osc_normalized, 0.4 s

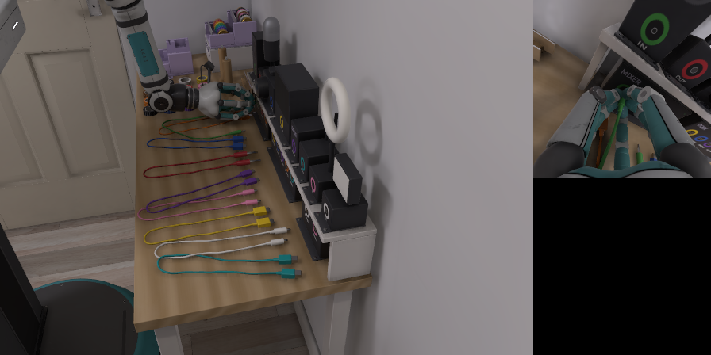R 671 296 54, 98 0 -21, -6 -95 -30, 10, tips 0 -12 147, 12 -4 147, 7 10 147, -8 11 147, -13 -4 147. Base. Camera 469 -896 682, 16 78 -60, 97 -22 -2

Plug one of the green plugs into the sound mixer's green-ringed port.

[0.049, 0.000, 0.004, 0.000, 0.000, 0.000, 1.00, 0.000, 0.085, -0.051, -0.111, 0.035, -0.077, -0.066, -0.088, -0.077, 0.065, -0.086, -0.075, 0.104, 0.031, -0.075, 0.000, 0.000, 0.000]
